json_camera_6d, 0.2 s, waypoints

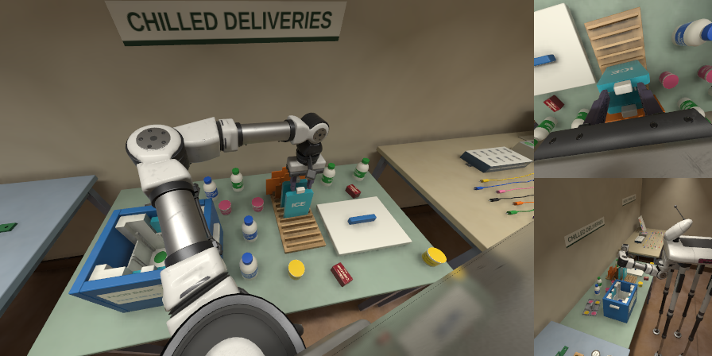R 120 29 629, -1 72 69, -98 12 -14, 50. Base. Camera 660, 0 -72 -70
{"arm": {"position": [0.120, 0.029, 0.629], "rotation": [0.180, 0.685, -0.706, -0.984, 0.118, -0.136], "gripper": 0.050}, "base": [0.000, 0.000, 0.000]}

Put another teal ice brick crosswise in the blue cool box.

{"arm": {"position": [0.120, 0.037, 0.635], "rotation": [0.177, 0.682, -0.709, -0.984, 0.115, -0.135], "gripper": 0.021}, "base": [0.000, 0.000, 0.000]}
